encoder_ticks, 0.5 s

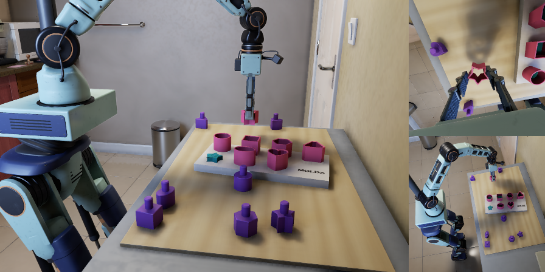R joints -30 39 -5 90 4 50 22, 517 247 957, 0 0 -100, 4 -100 0, 50. Torso joints 400. Base. Camera 592 -857 1251, -19 93 -33, 98 20 -1
1706,2492,1996,3077,2091,2622,2299,50,400,0,0,2048

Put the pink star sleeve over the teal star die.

1797,2353,1972,3244,2095,2597,2224,40,399,0,0,2048
